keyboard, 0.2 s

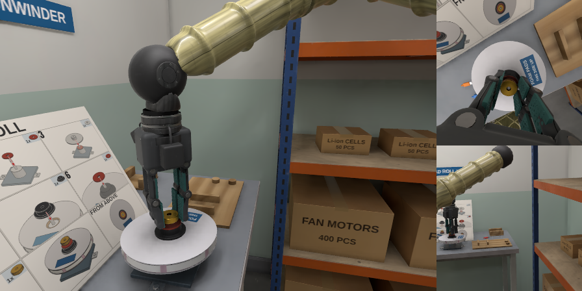R -90 239 413, 1 100 0, 86 -1 50, 30. Base. Camera 347, 0 28 96, 100 0 0

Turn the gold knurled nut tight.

> e5 x11
